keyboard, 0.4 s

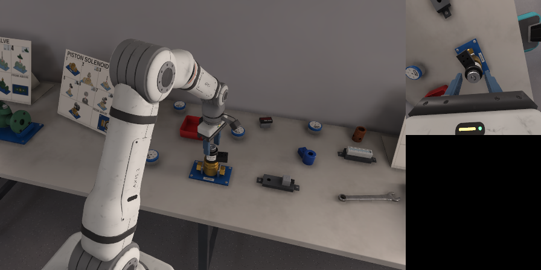R 35 707 731, 0 100 0, -57 0 -82, 52. Base. Camera 849, 0 67 75, 100 -1 0

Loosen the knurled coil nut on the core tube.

> x43
